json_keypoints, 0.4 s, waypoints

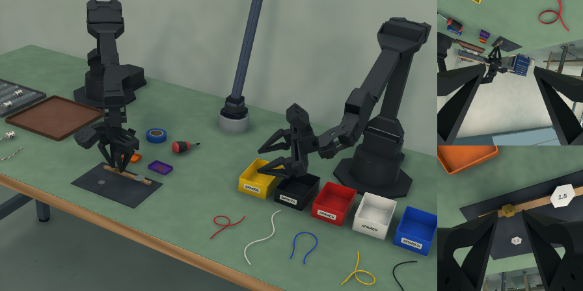R 438 -130 25, 0 1 -100, 23 97 1, 33. L 384 257 151, 27 -84 -46, 90 40 -20, 66. Camera 1419 644 794, -79 -38 -49, -47 88 7
{"right": {"points": [437.4, -130.8, 145.1, 431.7, -156.0, 25.0, 443.9, -104.4, 25.3]}, "left": {"points": [351.1, 358.1, 206.2, 422.3, 273.8, 142.4, 345.3, 239.6, 159.6]}}

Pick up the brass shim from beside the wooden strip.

{"right": {"points": [437.4, -130.8, 141.5, 431.6, -156.3, 21.4, 443.7, -104.7, 21.5]}, "left": {"points": [350.9, 358.0, 206.3, 422.2, 273.8, 142.4, 345.2, 239.6, 159.6]}}
